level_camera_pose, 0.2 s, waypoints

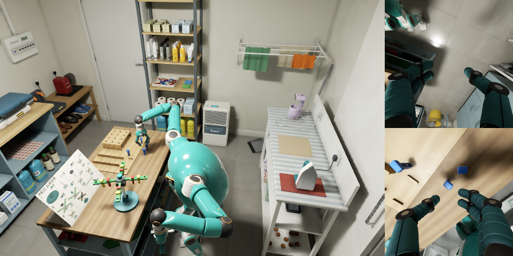R -420 1251 1546, 2 100 0, 84 -1 54, 34, tips 0 -26 145, 12 26 147, -12 25 147. L -164 1160 634, -1 100 -1, 13 -1 -99, 59, tips 0 39 145, 12 -37 146, -12 -37 146. Base. Camera 2201, -1 58 81, 100 2 0
R395813637502600500584499554034t500500500i500500500m500500500 L459790408499600499513499401059t500500500i500500500m500500500 B500500500

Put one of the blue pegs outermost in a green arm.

R396817648501600500584499554035 L459790408499600499513499401060
